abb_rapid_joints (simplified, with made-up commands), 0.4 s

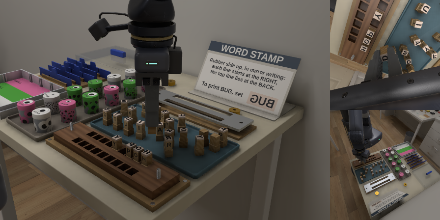R joints 46 29 105 0 46 22, 315 -266 86, 0 1 -100, 93 36 0, 12. Torso joints 500. Base. Camera -165 -457 333, 86 30 -41, 34 -94 1
MoveAbsJ [46.3,29.3,105.4,0.3,45.6,22.1], v10, fine, tool0;
g_MoveTo 12.2;
Set_torso [500.1];
Set_base [0.0,0.0,0.0];

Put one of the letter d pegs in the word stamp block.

MoveAbsJ [36.4,23.7,115.6,0.2,41.1,71.1], v300, fine, tool0;
g_MoveTo 9.4;
Set_base [-0.1,-0.1,0.0];
